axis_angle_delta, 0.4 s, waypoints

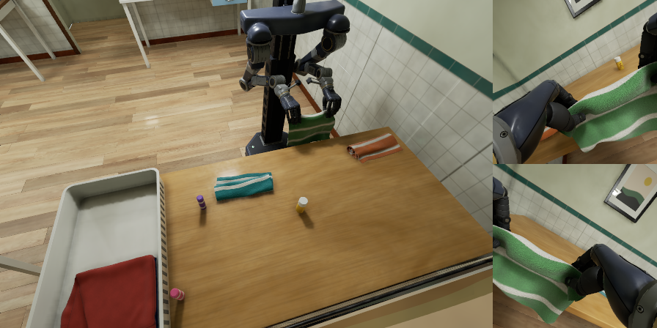R 387 -83 943, 52 17 -83, 85 0 53, 6, tips 20 33 125, 23 57 127, 2 52 128, -13 48 122, -28 49 109. L 388 90 943, 52 -17 -83, -85 0 -53, 6, tips 21 -32 125, 21 -55 127, 2 -51 127, -12 -47 121, -28 -49 109. Base. Camera 1158 -553 1733, -58 14 -80, 26 97 -1

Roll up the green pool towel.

right position: 0.1 0.0 -2.7; rotation: 0.13 -0.99 0.04 1.3; gripper: 0.0; thumb: -0.1 3.3 -1.5; index: -0.4 -2.5 -1.1; middle: 0.3 -1.4 -0.8; ring: 0.0 -0.1 -0.1; little: 0.0 0.0 0.0
left position: 0.0 0.0 -2.6; rotation: 0.02 -0.99 0.10 1.4; gripper: 0.0; thumb: -0.1 -3.5 -1.5; index: -0.2 2.4 -1.0; middle: 0.3 1.2 -0.7; ring: 0.1 0.2 -0.1; little: 0.0 0.0 0.0
base: 0.0 0.0 0.0
